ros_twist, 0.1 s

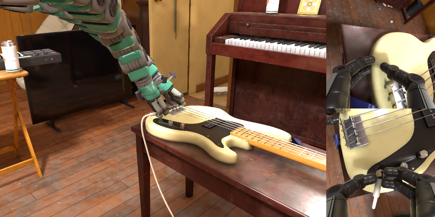R 717 270 573, 41 6 -91, 10 -99 -2, 8, tips 0 -15 130, 12 13 131, -12 7 130. L 880 394 542, 59 -39 -70, 0 -87 49, 12, tips 0 7 141, 12 -18 145, -12 -26 146. Camera 307 -663 1001, 38 85 -37, 91 -42 -1

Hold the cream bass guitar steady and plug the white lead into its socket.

right_twist: {linear: {x: 0.004, y: 0.004, z: -0.053}, angular: {x: 0.00, y: 0.00, z: 0.00}}
right_gripper: {position: 0.000}
right_thumb: {thumb_x: 0.000, thumb_y: 0.000, thumb_z: 0.000}
right_index: {index_x: 0.000, index_y: 0.000, index_z: 0.000}
right_middle: {middle_x: 0.000, middle_y: 0.000, middle_z: 0.000}
left_twist: {linear: {x: 0.000, y: 0.000, z: 0.000}, angular: {x: 0.00, y: 0.00, z: 0.00}}
left_gripper: {position: 0.014}
left_thumb: {thumb_x: 0.000, thumb_y: 0.000, thumb_z: 0.000}
left_index: {index_x: 0.000, index_y: 0.000, index_z: 0.000}
left_middle: {middle_x: 0.000, middle_y: 0.000, middle_z: 0.000}
